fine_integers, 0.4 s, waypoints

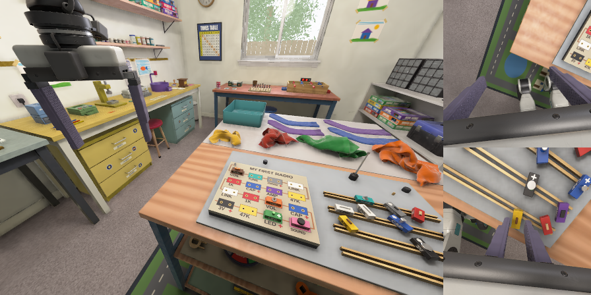R 145 -515 70, 0 0 -100, -17 -99 0, 29. L 487 147 277, 0 0 -100, 0 -100 0, 128. Base. Camera 157 -20 430, 83 -19 -53, -22 -97 0
14451,-51546,6973,-31307,2604,2,2910,48651,14671,27693,-31413,-7,-19,12800,0,0,0

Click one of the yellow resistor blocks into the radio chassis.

14451,-51546,5973,-31499,2823,-659,2910,48560,14690,27691,-31418,-8,-18,12800,-42,1,-1
